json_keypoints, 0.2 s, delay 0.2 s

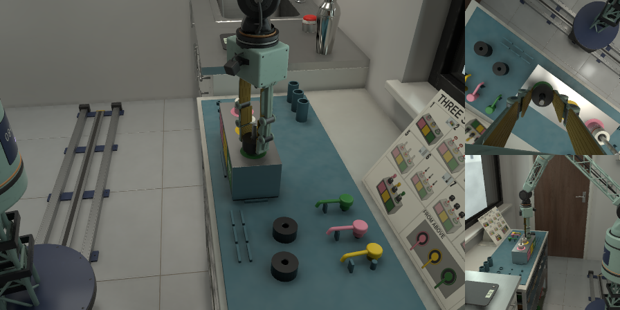R 731 -295 160, 0 -1 -100, -29 96 -1, 55. Base. Camera 413 -1088 716, 26 77 -58, 95 -31 0
{"arm": {"points": [731.3, -294.1, 279.9, 742.2, -331.0, 160.3, 720.5, -259.5, 159.6]}, "base": [0.0, 0.0, 0.000]}

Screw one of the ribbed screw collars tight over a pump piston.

{"arm": {"points": [730.6, -292.9, 280.9, 743.1, -336.2, 161.3, 718.3, -251.8, 160.5]}, "base": [0.0, 0.1, 0.000]}
